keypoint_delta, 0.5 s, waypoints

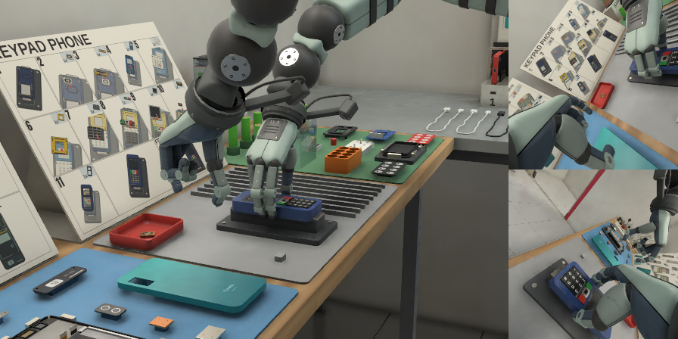R 24 317 931, -1 100 0, -45 -1 -89, 45, tips 13 9 104, 20 66 105, 6 67 104, -8 36 47. L -72 255 787, 0 100 -1, 69 0 -72, 40, tips 13 -3 97, 13 -76 98, 5 -36 62, -8 -34 55. Base. Camera 354, -1 28 96, 100 2 0

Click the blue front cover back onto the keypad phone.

R499499500497499490509501514t500507500i499497500m499497500r500500500 L498501500500500500500500500t500500500i500500499m500500500r500500500
